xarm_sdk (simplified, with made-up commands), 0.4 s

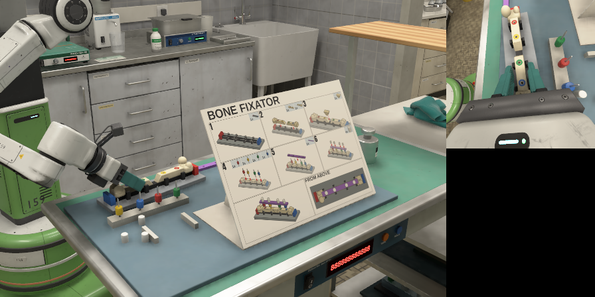R 670 -71 58, 8 74 -66, 99 -10 0, 31. Base. Camera 1583 -734 599, -63 68 -38, 73 68 0
arm.set_servo_cartesian([669.8, -70.6, 57.9, 179.6, -48.3, 84.4])
arm.set_gripper_position(283)
base.move(0.0, 0.0, 0.0)

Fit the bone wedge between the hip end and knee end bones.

arm.set_servo_cartesian([673.4, -51.2, 93.1, 179.7, -47.8, 83.3])
arm.set_gripper_position(329)
